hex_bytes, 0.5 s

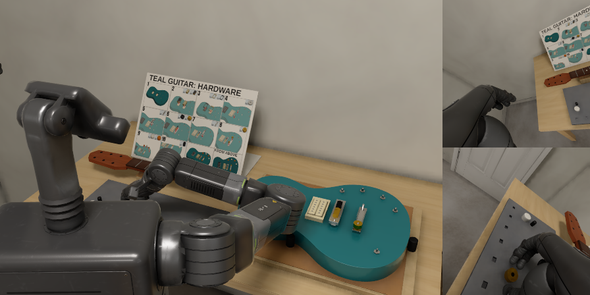R -249 795 971, 0 100 0, -85 0 53, 32, tips 15 24 124, 24 70 125, 6 70 125, -10 40 66, -21 39 59. L -529 357 921, 1 100 1, -1 1 -100, 96, tips 15 12 123, 21 -106 124, 4 -106 125, -13 -107 122, -28 -104 102. Base. Camera 817, -1 51 86, 100 2 0

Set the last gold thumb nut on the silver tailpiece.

80080182A800800800C8F7FE8678007FA7AF800800799800800800800800800800800800800800800800000800800800800800800800800800800800800800800800800800800
